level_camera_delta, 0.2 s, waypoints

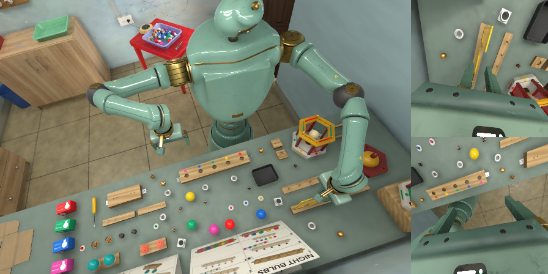R -215 733 395, 0 100 1, -98 0 -19, 110. L 365 873 217, 0 100 0, -27 0 96, 26. Base. Camera 1042, -10 86 50, 99 11 0

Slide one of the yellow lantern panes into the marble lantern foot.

R501500501 L501500500499500500500 B500500500
